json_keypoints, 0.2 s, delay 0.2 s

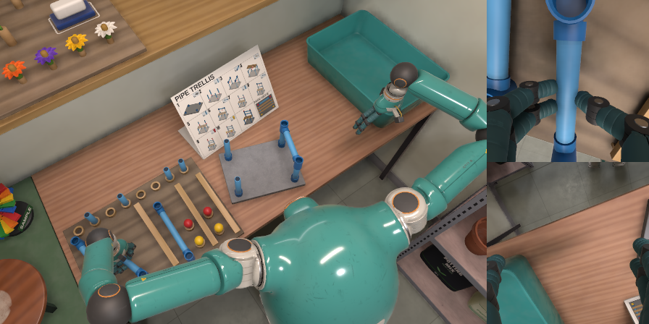R 375 -342 1099, 0 0 -100, 0 100 0, 126, tips 0 -75 146, 12 74 147, -12 74 147. L 215 601 895, -1 1 -100, 63 -78 -1, 15, tips 0 15 143, 12 -17 145, -12 -17 146. Base. Camera -172 262 2093, 47 -11 -88, -27 -96 -3
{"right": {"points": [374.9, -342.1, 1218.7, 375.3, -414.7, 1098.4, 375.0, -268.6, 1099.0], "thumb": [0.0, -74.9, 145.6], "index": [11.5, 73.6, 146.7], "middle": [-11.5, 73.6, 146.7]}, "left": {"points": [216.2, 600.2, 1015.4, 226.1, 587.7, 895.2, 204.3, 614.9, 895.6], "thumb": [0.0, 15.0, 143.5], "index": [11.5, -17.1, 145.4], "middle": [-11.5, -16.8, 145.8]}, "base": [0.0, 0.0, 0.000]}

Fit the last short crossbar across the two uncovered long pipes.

{"right": {"points": [375.0, -342.2, 1218.8, 375.4, -414.8, 1098.5, 375.1, -268.7, 1099.1]}, "left": {"points": [253.3, 532.0, 1040.5, 257.9, 524.7, 920.4, 247.0, 541.5, 920.6], "thumb": [0.0, -10.2, 130.1], "index": [11.5, 3.7, 136.5], "middle": [-11.5, 5.1, 136.6]}, "base": [0.0, 0.1, 0.000]}
